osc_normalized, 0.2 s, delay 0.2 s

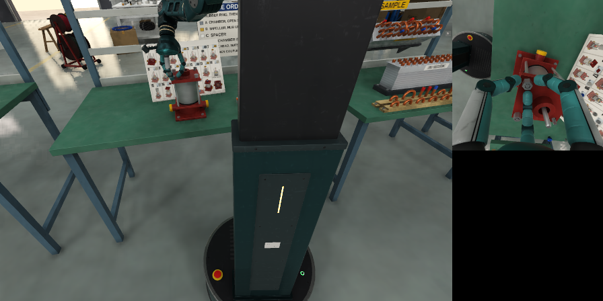R 440 362 991, 3 2 -100, 100 -8 3, 27, tips 0 -22 153, 19 11 152, -19 11 152. Base. Camera -538 124 1328, 79 2 -62, 0 -100 -3

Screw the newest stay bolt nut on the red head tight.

[0.000, 0.000, 0.000, 0.000, 0.000, 0.000, 0.81, 0.000, 0.017, 0.000, -0.010, -0.006, 0.000, 0.010, -0.006, 0.001, 0.000, 0.000, 0.000]
